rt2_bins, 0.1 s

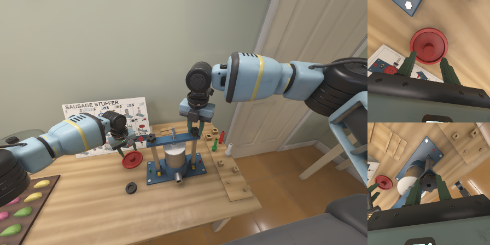R 509 -134 1032, 1 0 -100, -57 -83 0, 32. L 620 181 839, 1 0 -100, -43 90 0, 54. Base. Head -12 40. Camera 177 -18 1364, 75 -16 -64, -21 -98 0

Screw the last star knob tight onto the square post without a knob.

0 129 128 128 128 129 87 201 128 128 128 128 128 128 129 128 128 128 128 128
